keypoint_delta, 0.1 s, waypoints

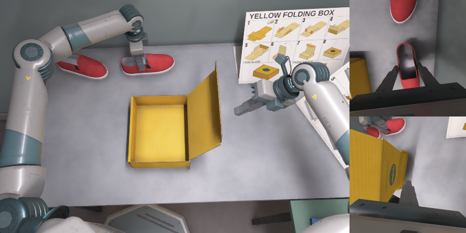R 185 852 364, -54 84 0, 84 54 1, 0. L -170 1018 672, 0 100 0, -13 0 99, 67. Base. Camera 1080, -3 93 38, 100 3 0

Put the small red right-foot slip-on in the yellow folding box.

R500500500496497501503502501 L499493501502500489501500508 B500500500
